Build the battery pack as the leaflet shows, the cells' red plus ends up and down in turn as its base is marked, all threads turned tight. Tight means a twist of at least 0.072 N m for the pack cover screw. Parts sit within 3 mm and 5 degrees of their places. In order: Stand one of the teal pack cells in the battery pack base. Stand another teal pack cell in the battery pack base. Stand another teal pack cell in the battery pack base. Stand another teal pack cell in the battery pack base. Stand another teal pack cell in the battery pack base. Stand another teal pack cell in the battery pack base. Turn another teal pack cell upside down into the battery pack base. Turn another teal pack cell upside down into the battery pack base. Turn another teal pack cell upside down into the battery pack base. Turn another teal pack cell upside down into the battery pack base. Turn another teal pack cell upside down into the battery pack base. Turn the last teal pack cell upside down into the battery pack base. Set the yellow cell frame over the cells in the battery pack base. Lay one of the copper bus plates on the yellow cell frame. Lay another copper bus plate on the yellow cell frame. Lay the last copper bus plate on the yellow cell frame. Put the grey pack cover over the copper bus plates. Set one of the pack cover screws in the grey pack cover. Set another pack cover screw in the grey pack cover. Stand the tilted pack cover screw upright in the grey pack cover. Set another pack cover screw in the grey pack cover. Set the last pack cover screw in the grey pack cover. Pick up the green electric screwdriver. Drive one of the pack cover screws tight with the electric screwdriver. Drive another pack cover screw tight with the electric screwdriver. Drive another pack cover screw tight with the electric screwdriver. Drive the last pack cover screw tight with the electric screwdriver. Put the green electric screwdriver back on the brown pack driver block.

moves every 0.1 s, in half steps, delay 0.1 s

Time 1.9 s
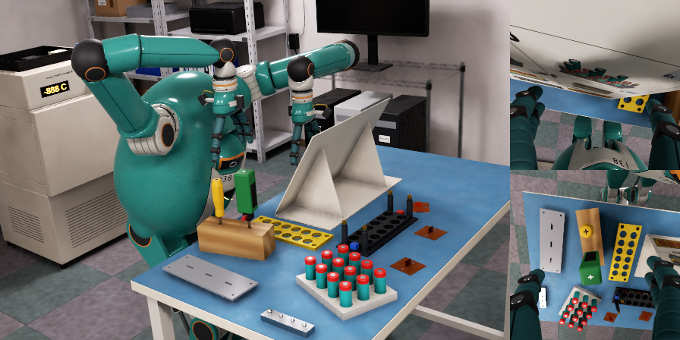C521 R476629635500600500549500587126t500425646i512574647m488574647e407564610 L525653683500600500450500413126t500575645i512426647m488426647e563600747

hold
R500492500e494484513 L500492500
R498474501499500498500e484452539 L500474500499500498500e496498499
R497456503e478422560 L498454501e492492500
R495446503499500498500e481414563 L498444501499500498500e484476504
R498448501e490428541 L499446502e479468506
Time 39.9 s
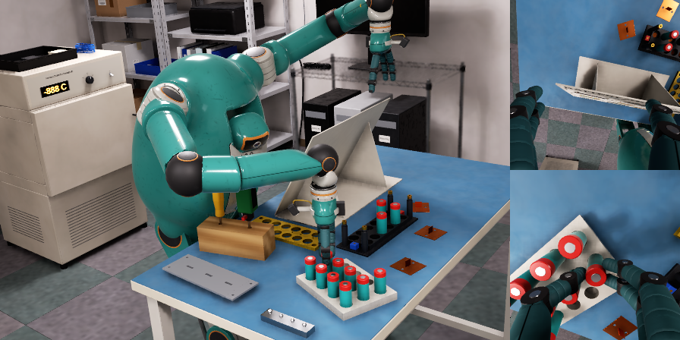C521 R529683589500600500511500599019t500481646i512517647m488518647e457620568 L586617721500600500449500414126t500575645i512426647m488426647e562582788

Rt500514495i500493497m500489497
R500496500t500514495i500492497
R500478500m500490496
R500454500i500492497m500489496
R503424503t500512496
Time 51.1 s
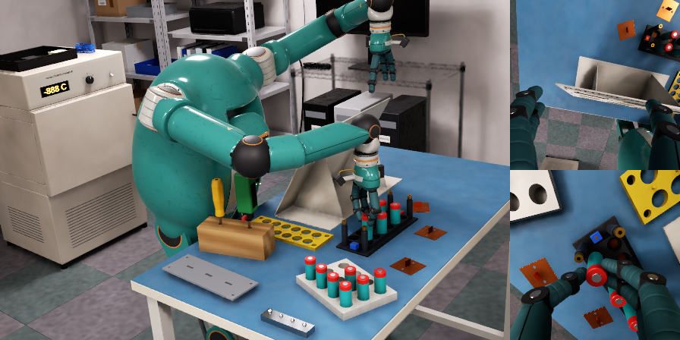C521 R558678622501600502468498595016t500483645i512516646m488516646e491620588 L586617721500600500449500414126t500575645i512426647m488426647e562582788

R501510498
R500510500
hold
R500502500
hold
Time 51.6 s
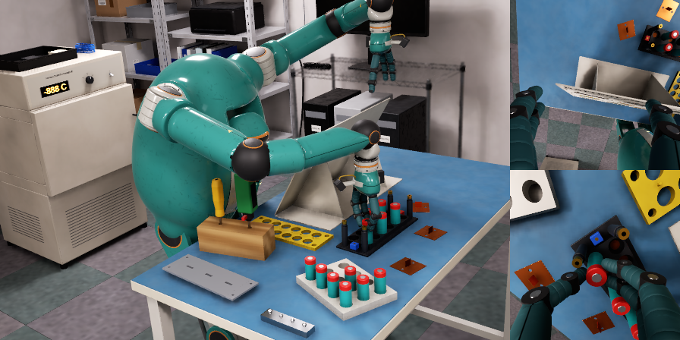C521 R558681622501600502468499595016t500483645i512516646m488516646e491622588 L586617721500600500449500414126t500575645i512426647m488426647e562582788

hold
R498508499
R498514499t500512495i500490496m500490496
R500510500t500504499i500497499m500497499
Rt500499500i500501500m500501500
Rt500498500i500502500m500502500
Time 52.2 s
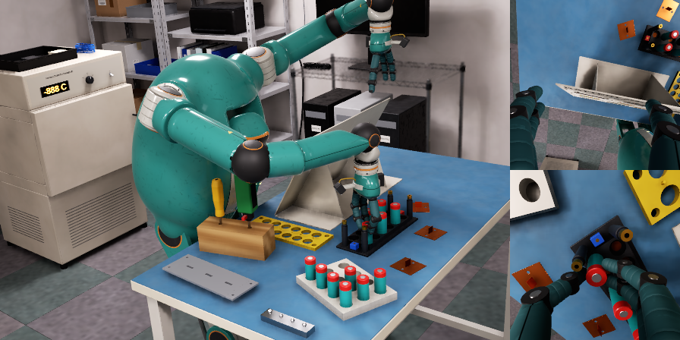C521 R558683622501600502468499595018t500482645i512517646m488517646e490623588 L586617721500600500449500414126t500575645i512426647m488426647e562582788

Rt500497500i500503500m500503500
Rt500497500i500503500m500503500
hold
Ri500502500
R500496500t500499500m500501500
R500478500t500499500
R499456496t500498500i500501500m500501500
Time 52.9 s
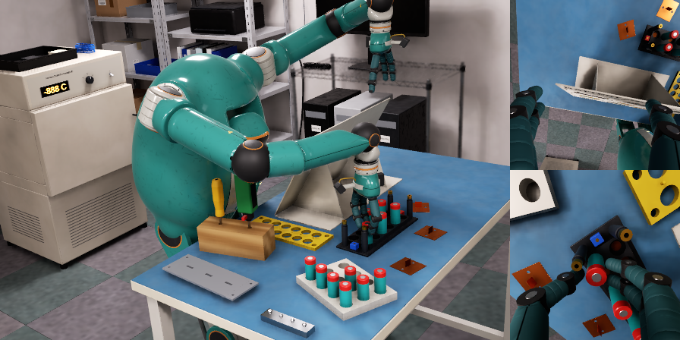C521 R558682622501600502468499595026t500478645i512521646m488521647e490623588 L586617721500600500449500414126t500575645i512426647m488426647e562582788

R498442470
R498444441t500499500
R496464413
R495488396499500502500
R495498388
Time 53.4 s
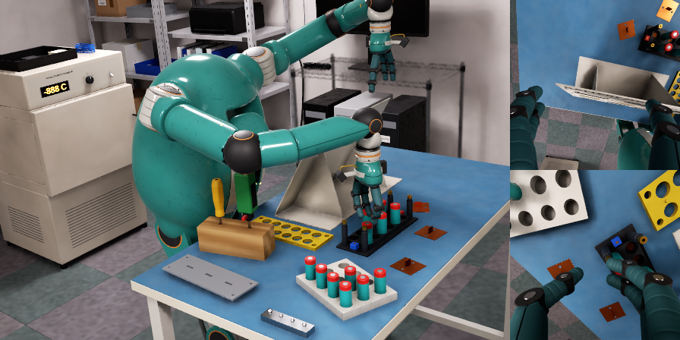C521 R557670604500600502468499595029t500476646i512522647m488522647e485615582 L586617721500600500449500414126t500575645i512426647m488426647e562582788

R495498388
R495500390498500499500
R495500390
R494504392498500501500
R495510403
